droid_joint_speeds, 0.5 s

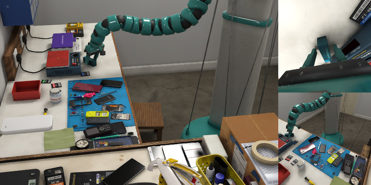R joints 9 13 28 14 25 -31 -123, 519 -676 783, 1 -37 -93, 99 -10 5, 54. Torso joints 655. Camera 1846 610 1701, -69 -49 -53, -58 81 1

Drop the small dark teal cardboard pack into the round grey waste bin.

[0.00, 0.00, 0.00, 0.00, -0.01, 0.00, -0.01, 1.00, 0.000]
